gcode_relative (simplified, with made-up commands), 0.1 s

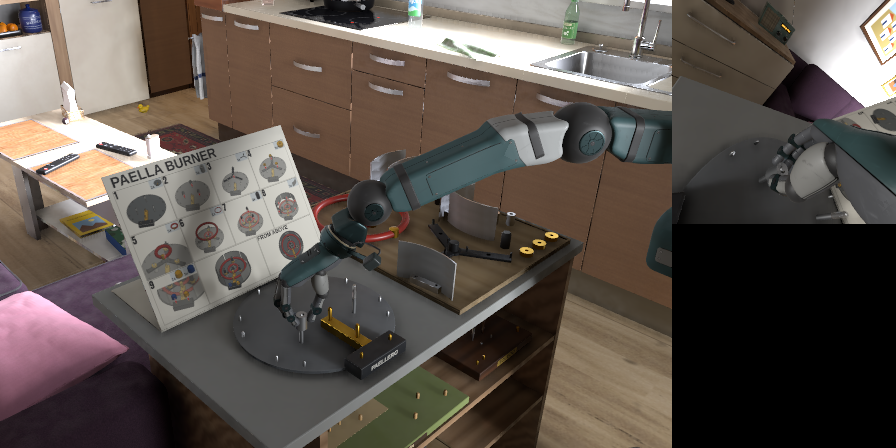R 498 660 69, 0 0 -100, 57 82 0, 12, tips 16 35 123, 24 61 125, 7 63 125. Base. Camera -254 1258 751, 66 -59 -46, -66 -75 1

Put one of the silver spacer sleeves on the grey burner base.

G91 G1 X0.1 Y-0.4 Z-2.3 A0.0 B0.0 C0.0 S0.2
